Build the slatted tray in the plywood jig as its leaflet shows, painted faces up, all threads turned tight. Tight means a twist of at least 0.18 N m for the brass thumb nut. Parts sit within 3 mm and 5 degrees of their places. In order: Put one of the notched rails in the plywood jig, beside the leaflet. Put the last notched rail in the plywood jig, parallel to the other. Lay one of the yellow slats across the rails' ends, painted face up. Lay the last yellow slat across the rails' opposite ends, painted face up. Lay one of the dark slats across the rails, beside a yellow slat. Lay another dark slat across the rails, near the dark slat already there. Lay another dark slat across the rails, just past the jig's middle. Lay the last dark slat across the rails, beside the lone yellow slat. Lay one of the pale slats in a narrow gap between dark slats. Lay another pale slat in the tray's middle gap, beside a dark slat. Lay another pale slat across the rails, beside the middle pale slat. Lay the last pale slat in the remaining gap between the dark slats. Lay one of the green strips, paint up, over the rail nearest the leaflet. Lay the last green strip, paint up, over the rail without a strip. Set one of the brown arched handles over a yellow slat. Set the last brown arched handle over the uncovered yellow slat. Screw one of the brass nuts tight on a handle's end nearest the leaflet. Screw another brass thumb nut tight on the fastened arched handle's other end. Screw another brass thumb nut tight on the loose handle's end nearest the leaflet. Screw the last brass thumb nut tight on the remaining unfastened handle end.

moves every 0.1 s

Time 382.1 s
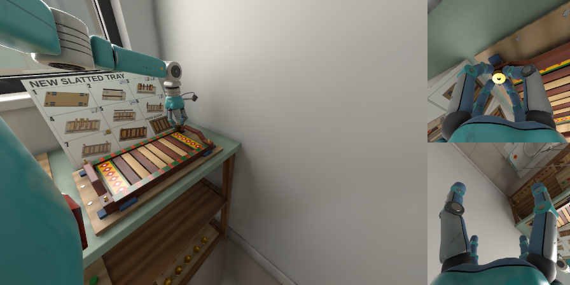C532 R576483283500600500426500567126t500427623i572500623m500572623r428500623e606458224 L464565397502600500595498468024t500518621i520500623m500481622r481500623e424494338 E542532

L500499500500441500500
L499498500500441501500
L500498499501442501500
L500498499501442501500e499505498
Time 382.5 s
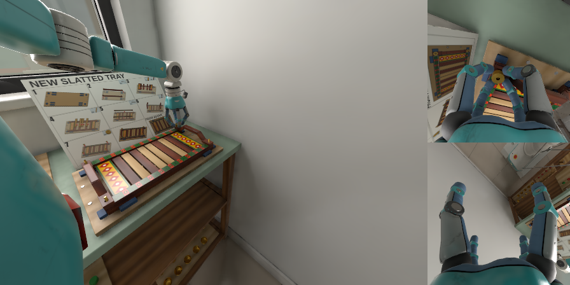C532 R576483283500600500426500567126t500427623i572500623m500572623r428500623e606458224 L464565397501600502586498551024t500518621i520500623m500480622r482500623e424495337 E542532

L499499499501441500500
L499499499501441500500
L499499499501441500500
L500499499500442500500
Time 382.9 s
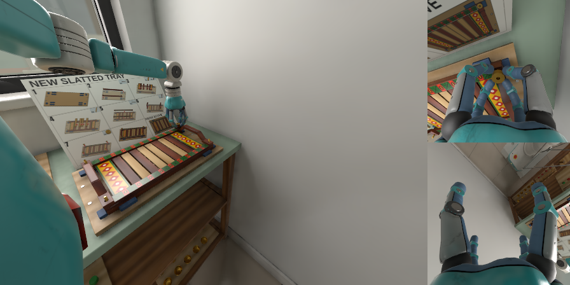C532 R576483283500600500426500567126t500427623i572500623m500572623r428500623e606458224 L463565397500600502527498596024t500518621i520500623m500481622r482500623e424496337 E542532

L500499499500442501500t500501501i501500500m500499500r497500500
L501498500501441501500t500502501m500499501
L500498500501441501500t500503501m500498501r497500500
L499498499501442500500
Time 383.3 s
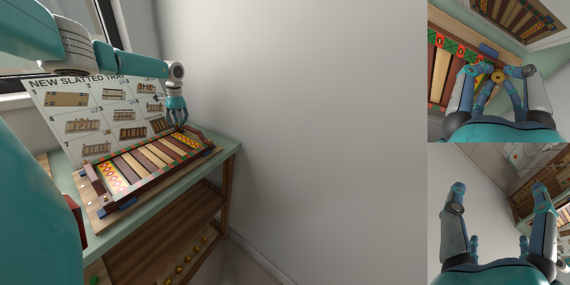C532 R576483283500600500426500567126t500427623i572500623m500572623r428500623e606458224 L464565397498600501436498577027t500520622i521500623m500479623r480500623e425497337 E542532

L499499499501442500500t500502501
L499499499500441500500r499500501
L500499500500441500500
L500498500501442501500e505507498
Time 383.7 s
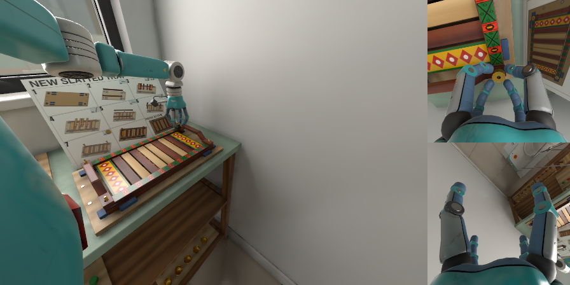C532 R576483283500600500426500567126t500427623i572500623m500572623r428500623e606458224 L464565397498600499401498512029t500522623i521500623m500479623r478500623e427498337 E542532

L500498500501442501500
L499499499501442500500
L499499499500456500500
L499499499500479500500
